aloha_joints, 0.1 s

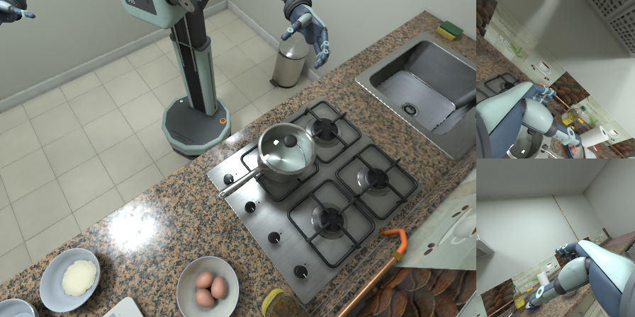R joints 136 45 16 122 -60 8 -10, 486 -79 358, 2 100 4, 92 -3 38, 81, tips 13 -10 103, 18 89 104, 3 90 105, -11 90 102. L joints 163 20 -107 114 -79 23 71, 269 647 409, 100 7 -2, 7 -97 25, 81, tips 13 8 104, 18 -87 105, 3 -89 105, -10 -87 102. Torso joints 789. Camera 712 717 755, -37 -18 -91, -48 88 2
[2.846, 0.342, -1.872, 1.996, -1.371, 0.396, 1.247, 1.00, 0.013, 0.008, 0.104, 0.018, -0.087, 0.105, 0.003, -0.089, 0.105, -0.010, -0.087, 0.102, 2.380, 0.793, 0.279, 2.124, -1.048, 0.134, -0.168, 1.00, 0.013, -0.010, 0.103, 0.018, 0.089, 0.104, 0.003, 0.090, 0.105, -0.011, 0.090, 0.102, 0.789]

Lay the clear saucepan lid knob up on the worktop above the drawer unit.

[2.901, 0.368, -1.849, 1.963, -1.359, 0.361, 1.126, 0.98, 0.013, 0.005, 0.105, 0.018, -0.084, 0.106, 0.003, -0.084, 0.105, -0.010, -0.085, 0.102, 2.380, 0.794, 0.279, 2.128, -1.049, 0.136, -0.171, 1.00, 0.013, -0.010, 0.103, 0.018, 0.089, 0.104, 0.003, 0.090, 0.105, -0.011, 0.090, 0.102, 0.788]
